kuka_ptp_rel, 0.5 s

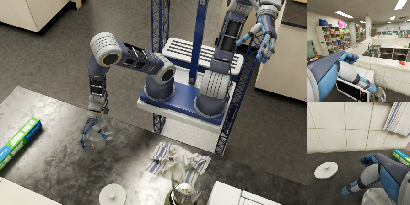R joints 29 39 -17 137 124 61 -111, 594 -300 1058, 40 57 -72, 83 -56 2, 81, tips 13 -11 103, 17 89 104, 3 90 105, -11 90 102. L joints 2 -45 -17 100 4 56 36, 395 228 1638, 67 -41 -62, -67 -70 -25, 81, tips 13 10 103, 18 -89 104, 3 -89 105, -11 -90 102. Torso joints 695. Camera 1108 218 2234, -56 -24 -79, -38 92 -1

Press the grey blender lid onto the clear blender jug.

R: PTP_REL {A1 -24.34, A2 -0.74, A3 0.10, A4 -7.33, A5 24.36, A6 -23.43, A7 -6.98}
